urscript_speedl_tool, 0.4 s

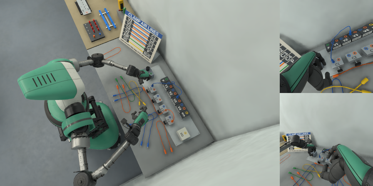R -9 1105 318, -24 71 66, 84 -19 51, 12, tips 18 27 106, 18 66 108, 6 43 74, -10 40 66, -22 39 60. L 44 1281 596, 3 98 -20, -84 -8 -54, 13, tips 17 -27 106, 17 -67 107, 6 -44 74, -10 -40 66, -22 -39 60. Base. Camera 1425, 0 93 37, 100 0 0

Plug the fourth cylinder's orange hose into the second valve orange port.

speedl(in_tool([0.000, 0.000, 0.000, 0.00, 0.00, 0.00]), a=5) # right
rq_move(220) # right
set_thumb([0.000, 0.000, 0.000]) # right
set_index([0.000, 0.000, 0.000]) # right
set_middle([0.000, 0.000, 0.000]) # right
set_ring([0.000, 0.000, 0.000]) # right
set_little([0.000, 0.000, 0.000]) # right
speedl(in_tool([-0.055, 0.022, 0.203, 0.08, 0.46, -0.38]), a=5) # left
rq_move(220) # left
set_thumb([0.000, 0.000, 0.000]) # left
set_index([0.000, 0.000, 0.000]) # left
set_middle([0.000, 0.000, 0.000]) # left
set_ring([0.000, 0.000, 0.000]) # left
set_little([0.000, 0.000, 0.000]) # left
set_base([0.000, 0.000, 0.000])
